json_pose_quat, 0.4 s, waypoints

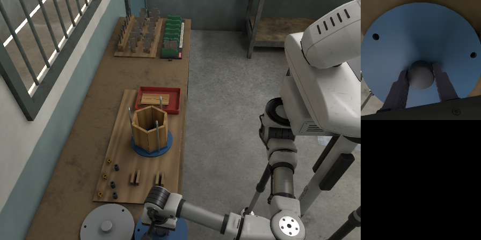R 649 269 848, -1 1 -100, 99 -17 -1, 37. Camera 585 653 1829, 0 -68 -73, -100 -2 1
{"arm": {"position": [0.649, 0.269, 0.848], "rotation": [0.004, -0.765, -0.644, 0.001], "gripper": 0.037}}

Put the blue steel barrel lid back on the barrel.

{"arm": {"position": [0.651, 0.258, 0.939], "rotation": [0.002, -0.798, -0.603, 0.000], "gripper": 0.027}}
